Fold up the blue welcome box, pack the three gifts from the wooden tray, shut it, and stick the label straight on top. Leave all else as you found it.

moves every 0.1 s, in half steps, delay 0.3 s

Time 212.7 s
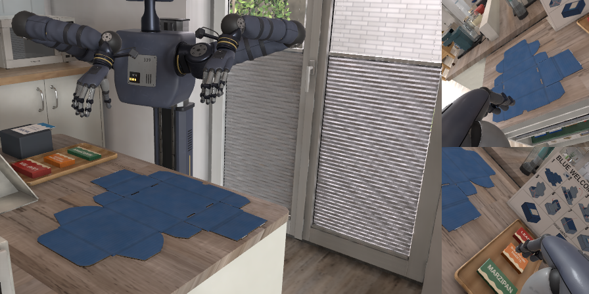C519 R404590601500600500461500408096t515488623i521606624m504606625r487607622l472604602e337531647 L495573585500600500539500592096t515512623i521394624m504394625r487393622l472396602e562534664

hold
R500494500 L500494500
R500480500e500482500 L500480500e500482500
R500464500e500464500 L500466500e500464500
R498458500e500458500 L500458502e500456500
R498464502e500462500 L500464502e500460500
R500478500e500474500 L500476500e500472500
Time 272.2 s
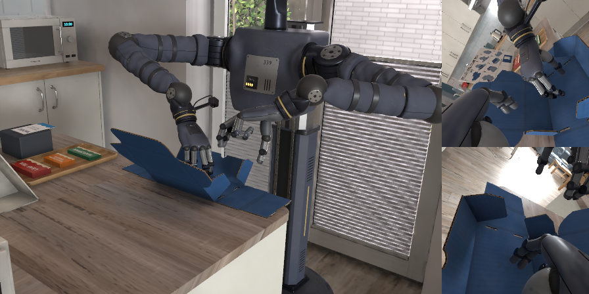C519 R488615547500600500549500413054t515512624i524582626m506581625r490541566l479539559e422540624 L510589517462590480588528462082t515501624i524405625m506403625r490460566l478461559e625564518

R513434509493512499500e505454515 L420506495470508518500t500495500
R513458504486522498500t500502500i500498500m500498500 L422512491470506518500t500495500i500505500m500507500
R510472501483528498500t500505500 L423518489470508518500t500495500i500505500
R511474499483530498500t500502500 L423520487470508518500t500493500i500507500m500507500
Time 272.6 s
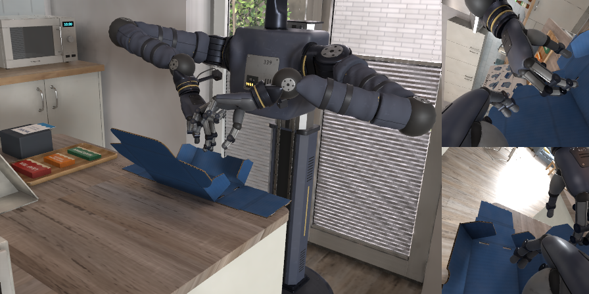C519 R490595551500600498546499411054t515512624i524581626m506581625r490541566l479539559e423529628 L492584518448578465580531449068t515495624i524412625m506411625r490460566l478461559e611570513

R513476498483532498500t500505500i500497500m500498500 L439524472489504506500t500488500i500512500m500512500
R515476498481530497500t500501500i500498500 L462530452514502488500t500494500i500503500m500503500r500500499
R517476496481530497500t500504500i500498500m500498500 L475532445526500480500t499500500i500501500m500501500r500501500
R517476496481530497500t499500500i500498500m500498500e516496471 L475534450530500479500t499498500i500505500m501505500
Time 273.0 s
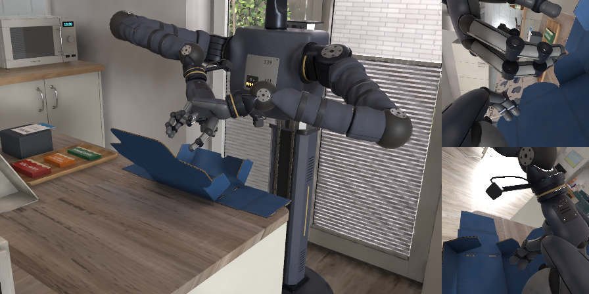C519 R493588550500599486527486405049t515515624i524580626m506580625r490541566l479539559e423528629 L474587515437563454574529439054t515488624i524419625m506419625r490460566l478461559e598577511

R517476496481530497500t500503500i500497500 L473538456530500479500t500497500i500505500m500505500
R514474497483532498500t500501500i500498500m500498500 L473540459530500479500t500496500i500505500m500505500
R515476498483532498500t500503500i500498500 L473542462530498479500t500496500i500502500m500503500r500499500
R517476496482530499500t500499500i500500499 L476546464529498477500t501489498i499506499m500506498r500499499l500499499
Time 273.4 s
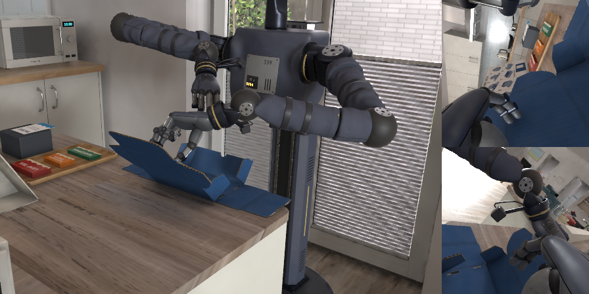C519 R496583549498596472504472404044t515518624i524577626m506577625r490541566l479539559e426528623 L469594504447578468578529444042t515483624i524426626m506425625r490460566l478461559e588574509

R511484497487520499500 L477550468529500477500t500499500i500501500m500501500r500499500l500499500
Ri500501500 L479552473527500479500t500501500
R499500501 L481552477527500479500
L483552480529498477500t500501500
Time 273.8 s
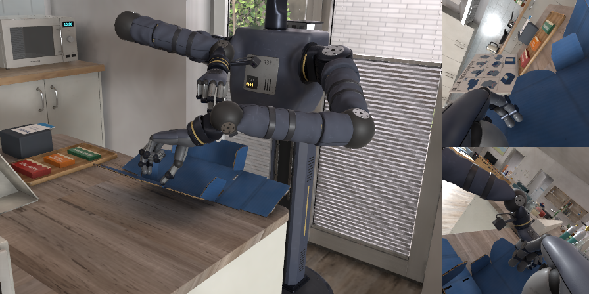C519 R499577548492592461483460410041t515519624i524575625m506576625r490541566l479539559e432527614 L463605497461591487583528451028t515474624i523431625m506431624r490460566l478461559e574576510

L488546481529498477500
L492540485527500479500
L494532492518500486500
L497528497
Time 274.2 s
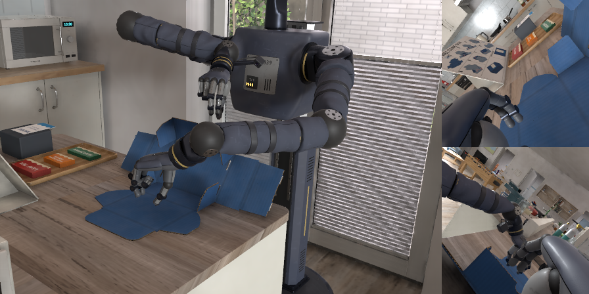C519 R499577548491591460481459411043t515518624i524576625m506576625r490541566l479539559e432527613 L460616493476597508587525457033t515477624i524430625m506429625r490459566l478460559e557576514

L501518499
hold
L501512499t500501501
Lt500502501
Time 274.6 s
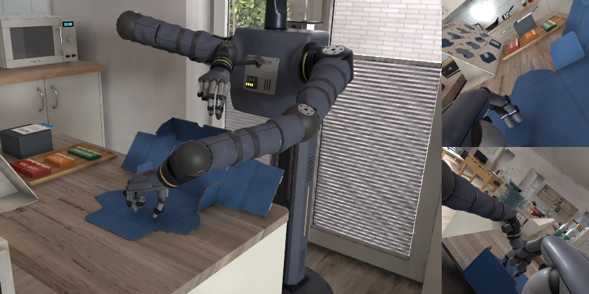C519 R499577548491591460481459411043t515518624i524576625m506576625r490541566l479539559e432527613 L459622492484597519588523459032t515477624i524430625m506429625r490459566l478460559e549575517

hold
Lt500503501
hold
R500498500 Lt500504501
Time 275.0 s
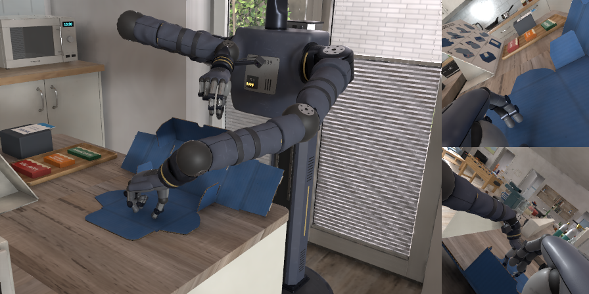C519 R499577548491591460481459411043t515518624i524576625m506576625r490541566l479539559e432527613 L460622492484597518589522459031t515475624i524430625m506429625r490459566l478460559e549575517

hold
Lt500505501
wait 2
Lt500505502
Le505492494
Lt499506501e505484491
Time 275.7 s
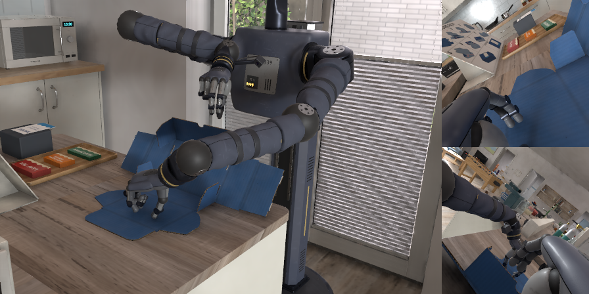C519 R499576549491591460481459411043t515518624i524576625m506576625r490541566l479539559e432527614 L459622492484597518589522459031t515476624i524430625m506429625r490459566l478460559e549574517

Le504486493
Le503490494
Le503488494
hold
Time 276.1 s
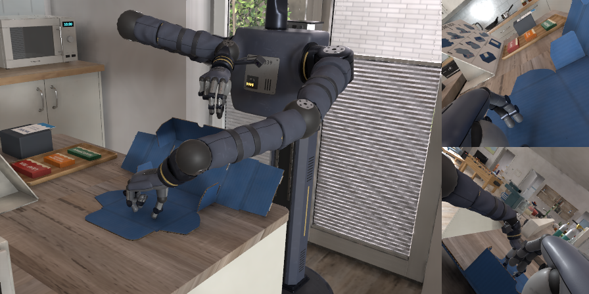C519 R499576549491591460481459411043t515518624i524576625m506576625r490541566l479539559e432527614 L459621492484597518589522459032t515476625i524430625m506429625r490459566l478460559e549571516

Lt499506501e503494497
hold
hold
R501508499497500500500 Lt499506500
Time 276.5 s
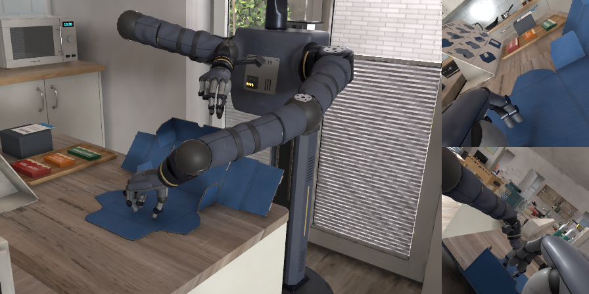C519 R499576549491591460481459411043t515518624i524576625m506576625r490541566l479539559e432527614 L459621492484597518589522459032t515477625i524430625m506429625r490459566l478460559e549568515

R511544502486504503500
R521576503475508507500e534554433
R511562491480506504500e528544452 L503514497
R492530476e504520490
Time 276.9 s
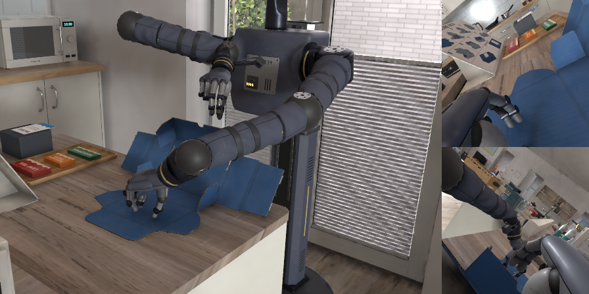C519 R500580549490589456481455413043t515518624i524576625m506576625r490541566l479539559e433530610 L459622492484597518589522459032t515477624i524430625m506429625r490459566l478460559e549567515

R477510468e491502510
R473500467503500500500 Lt498507501
R473494464506500500500
R476492464
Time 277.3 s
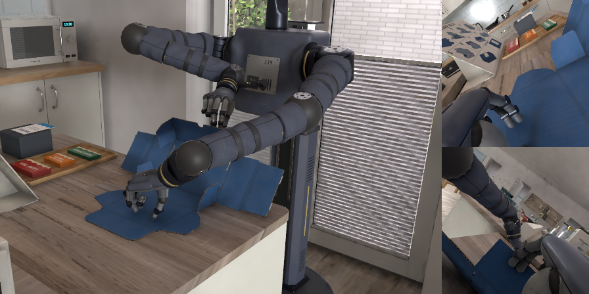C519 R500588545487585449479447418043t515518624i524576625m506575625r490541566l479539559e436536605 L459622492484597518589522459032t516477624i524430625m506429625r490459566l478460559e549567515

R477496466504500498500
R476500467504500498500e492494512
R474504469504500498500e493494510
R477508471504500498500e496496507
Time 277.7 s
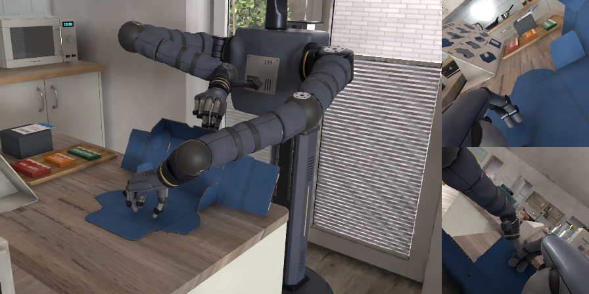C519 R495587538487587452479450416042t515518624i524576625m506575625r490541566l479539559e433535609 L459622492484597518589522459032t515477624i524430625m506429625r490459566l478460559e549567515

R480508471504500498500e495502506
R479508470504500498500e496504504
R480510471506500497500
R482514475506500497500m501500501
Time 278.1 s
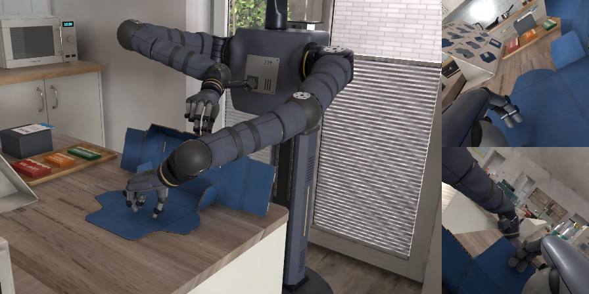C519 R490588532488588455479453414042t515518624i524576625m506575625r490541566l479539559e432534611 L459622492484597518589522459033t515477624i524430625m506429625r490459566l478460559e549568515

R483514477504500498500
R485514478507500498500 Lt498507502
R488506484518498498500
R494496492529494494500
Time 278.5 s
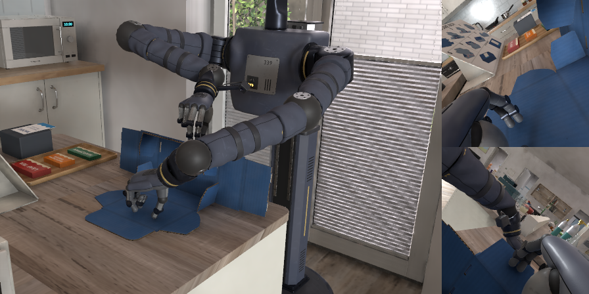C519 R486590526489590458478456413043t515518624i524576625m507576626r490541566l479539559e431535611 L459622492484597518589522459033t515477624i524430625m506429625r490459566l478460559e549568515

R497490494536494493500e513454501
R497490494538494491500m499499500e517456496
R497490492536494493500 Lt497507500
R497492492536494493500m499499499
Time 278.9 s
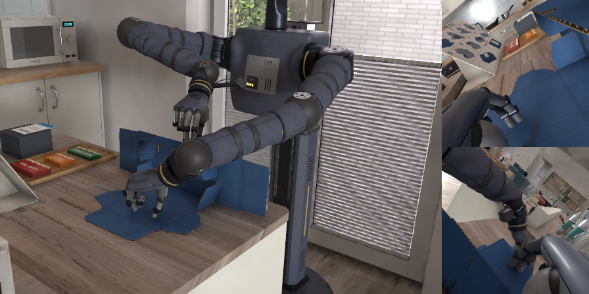C519 R485590525493597476479475405043t515518624i524576625m507576626r490541566l479539559e433529611 L459621492484597518589522459032t515477625i524430625m506429625r490459566l478460559e549567515

R497492492536496493500
R495494493535496491500
R498496496522496493500
Lt498507500
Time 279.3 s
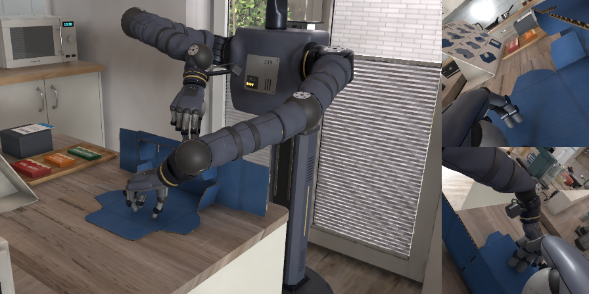C519 R485588525499600503483502402042t515518624i524576625m506575625r490541566l479539559e437524608 L459621492484597518589522459033t515477625i524430625m506429625r490459566l478460559e549567515

hold
hold
R494504497500486500500
R490504499500470500500
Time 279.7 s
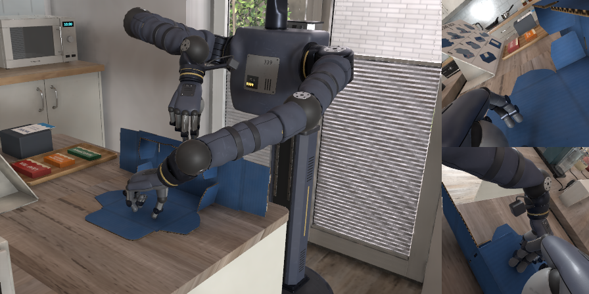C519 R485587525502599512485512402042t515518624i524575625m506575625r490541566l479539559e438525607 L459622492484597518589522459033t515477624i524430625m506429625r490459566l478460559e549567515

R487504499500464500500m500501501
R489504498500464500500e485518511
R487504496500464500500m501501501e488518508
R490504496500464500500e488520508
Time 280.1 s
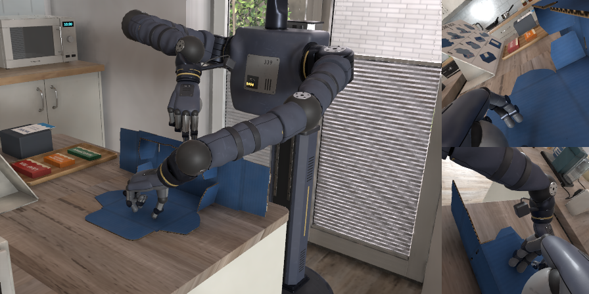C519 R483588525499599512502512401042t515518624i524575625m506575625r490541566l479539559e435528608 L459622492484597518589522459033t515477624i524430625m506429625r490459566l478460559e549567515

R490504496501466499500e490522505
R489504498499468499500m500502500e489522506
R490508499486480495500
R493510502474492490500
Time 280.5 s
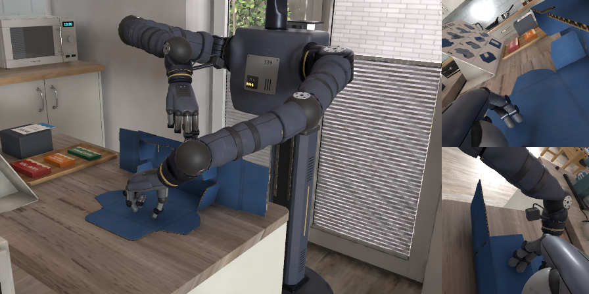C519 R481588525496599511528512405042t515518624i524576625m507574625r490541566l479539559e433532610 L459622492484597518589522459033t515478624i524430625m506429625r490459566l478460559e549568515

R496514504475498488500m500502501 Lt497506501
R497516503481500491500m500502501
R500520500486502495500
R500526500488502495500
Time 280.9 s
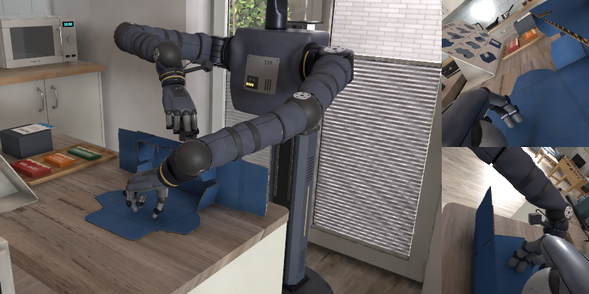C519 R480589525501600496538496407042t515518624i524576625m506575625r490541566l479539559e427537616 L459622492484597518589522459033t515478624i524430625m506429625r490459566l478460559e549568515

R500528500494500495500m500499500
Rt504500501 Lt499506501
Rt506498502
hold
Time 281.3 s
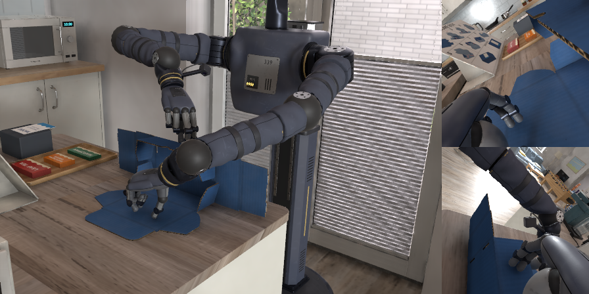C519 R480589525504599487537487408041t511520623i524576625m506576626r490541566l479539559e425539620 L459621493484597518589522459033t514477624i524430625m506429625r490459566l478460559e549568515

R501528496501500499500t508497502 Lt500505501
R500520494513500504500
R501510493526500507500t509496501
R501498490532500510500t507496501 Lt500505501
R501486493529500510500
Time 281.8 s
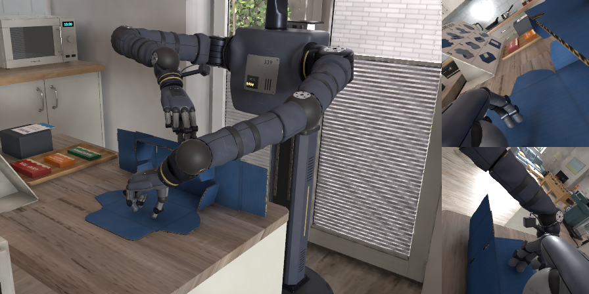C519 R479589525503599489537488408040t512520624i524576625m506576626r490541566l479539559e426538618 L459621492484597518589522459033t514477625i524430625m506429625r490459566l478460559e549568515

R503488500519500506500t497500500m500501500
R503500506504498501500t495502499e504488498
R499508507486498495500 Lt499507500
R496512507474500490500 Lt499507500
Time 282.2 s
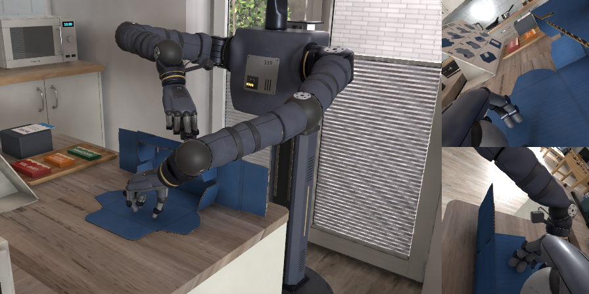C519 R480588525496599510538511408044t520516625i524576625m506575625r490541566l479539559e432534611 L459621492484597518589522459032t516476625i524430625m506429625r490459566l478460559e549567515

R496516504475500488500
R497520503481500491500 Lt498507501
R499522501485500492500
R500526500488500495500
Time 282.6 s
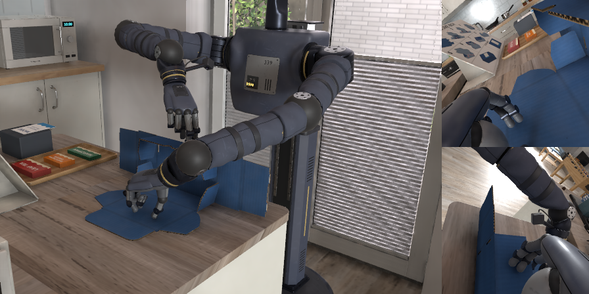C519 R480589526500600498539499408042t515518624i524576625m506576625r490541566l479539559e427536617 L459622492484597518589522459032t515477624i524430625m506429625r490459566l478460559e549567515

R499528499493500496500
Rt503499501 Lt500506501
hold
Rt505498502 Lt501506501
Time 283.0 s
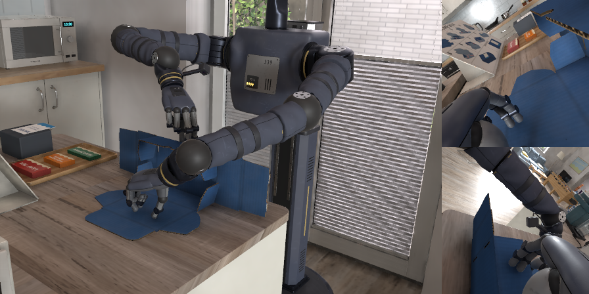C519 R480589527504599487539487409042t512519623i524576625m507576625r490541566l479539559e424539621 L459621492484597518588522459033t514478624i524430625m506429625r490459566l478460559e549568515

L504512493
Rt506497502 L513490480t501506501
L525466466
Rt506497502 L534448463501498501500t500499500
Rt506497501 L542444468502498504500t500495499
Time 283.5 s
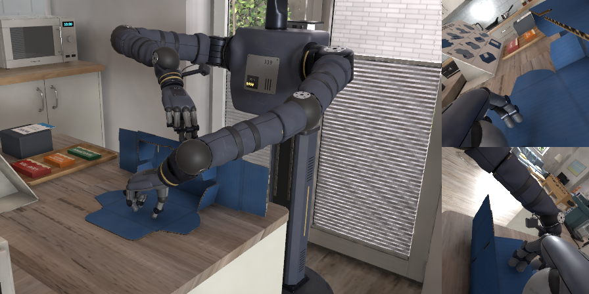C519 R480589527504599487539487409041t512520624i524576625m507576625r490541566l479539559e424539621 L460621492484597518588522459034t514478625i524430625m506429625r490459566l478460559e550567515

Rt507497501 L560440476499498513500
L576438488498496517500
L586436492498494520500e636484475
L586436495498494520500t500499500e627482489
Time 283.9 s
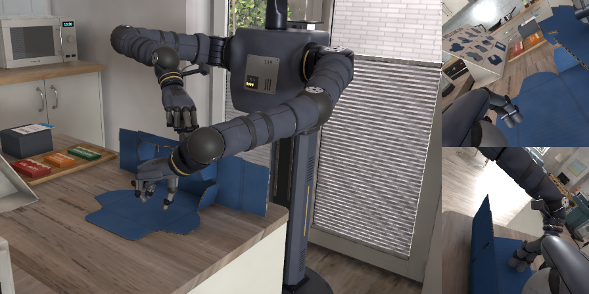C519 R480589527504599487539487409042t514518625i524576625m507576625r490541566l479539559e424539621 L468610486481597518588524460035t515479625i524430625m506429625r490459566l478460559e563563509

L585436493498496520500e616486500
Rt504501501 L582438493500496521500e608490509
L583442495500496521500
Rt502502500 L585450502498496520500
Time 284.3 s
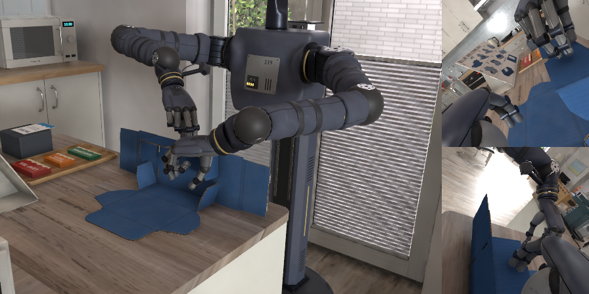C519 R480589527504599488539487409045t517516625i524576625m507576625r490541566l479539559e424538621 L486595485467593514585536463033t515478624i524430625m506429625r490459566l478460559e591559506

L586466516497496521500
Rt501502500 L588482531497496524500
Rt501503500 L591496543497496527500
L587504547497496524500
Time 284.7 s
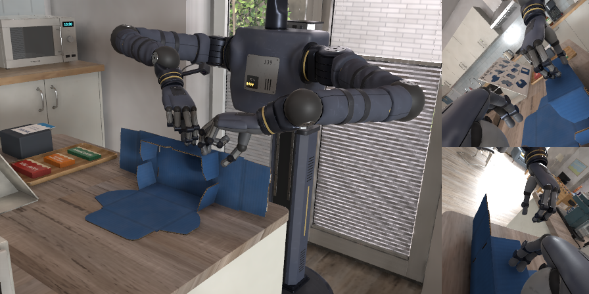C519 R480589527504599488539487409045t517516625i524576625m507576625r490541566l479539559e424539621 L504582486452587510580548464033t515477624i524430625m506429625r490459566l478460559e614558512

Rt501503501 L557506533498498517500
L525506512500500508500
L507506501502500504500
Rt502503500 L506506500
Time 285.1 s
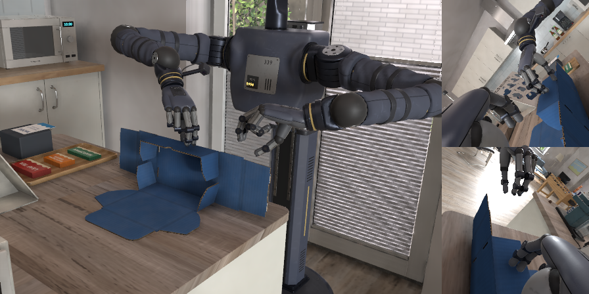C519 R480589527504599488539487409044t515517624i524576625m507576625r490541566l479539559e424539621 L523580496436577504571561465033t515477624i524430625m506429625r490459566l478460559e636556525

L509506502500500503500
L511506502
L510506501500500503500e510502512
Rt504501501e494518503 L509504502502500504500e510508509
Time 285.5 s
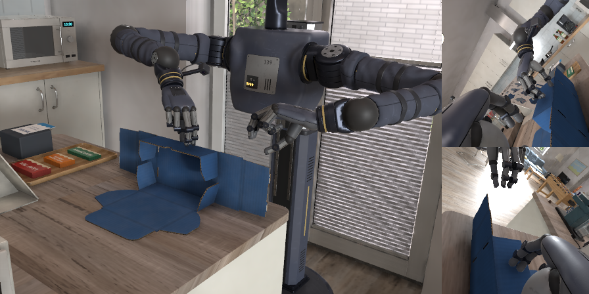C519 R480589527504599488539487409042t514519624i524576625m507576625r490541566l479539559e424539621 L526580498434575504569563465033t515477624i524430625m506429625r490459566l478460559e639555527

Re494518503 L507504504502500504500e509512511
Rt505500501 L509504502500500503500e510510512
Rt506500501e497510500 L510506501500500503500e512508511
L510504501500500503500e512508514
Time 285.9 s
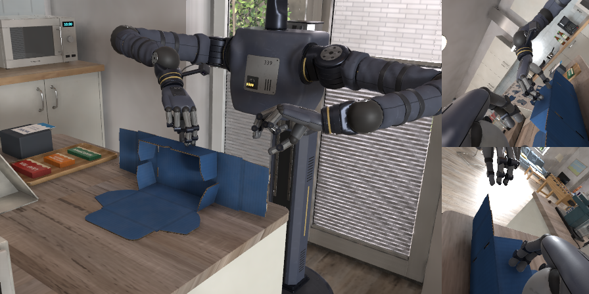C519 R480589527504599487539487409041t513519624i524576625m507576625r490541566l479539559e424539621 L528580499431573504567565465033t515477624i524430625m506429625r490459566l478460559e641556529

L509506502500500503500e510510512
Rt506500501 L507506504499500504500e512512514
L509504502e512510514
Rt506499501 L513526504500500503500e509542519
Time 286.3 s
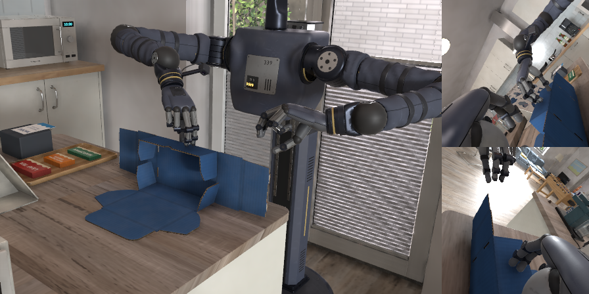C519 R480589527504599488539487409042t514519624i524576625m507576625r490541566l479539559e424538621 L530581501430571503566567465033t515477624i524430625m506429625r490459566l478460559e643558532

Rt506499501 L516560506500500506500e509586532
Rt506499501 L510584504e496610534
L496592496e480612528
L482574484e467592513
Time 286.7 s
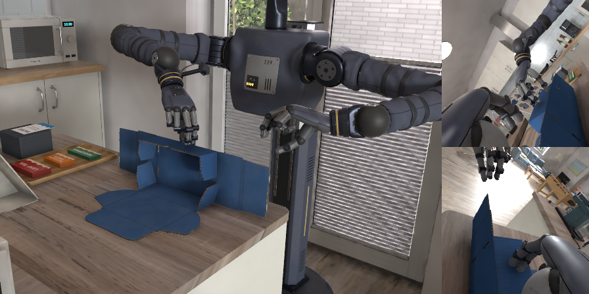C519 R480589527504599488539487409042t515519624i524576625m507576625r490541566l479539559e424538621 L533584503428569503564568464033t515477624i524430625m506429625r490459566l478460559e645568536

L473544473e460564499
Rt505501500 L469520466501498499500e460538485
Rt504501500 L466510461501496499500
L463506458500496500500
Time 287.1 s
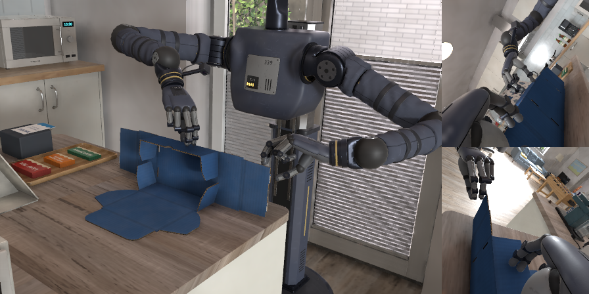C519 R480589527504599488539487409044t516517625i524576625m507576625r490541566l479539559e424538621 L532600502427568503563569464033t515477624i524430625m506429625r490459566l478460559e639588539

L461502456500496500500
Rt503501501 L457502458503494500500
L450504463506492497500
L442504469510494495500
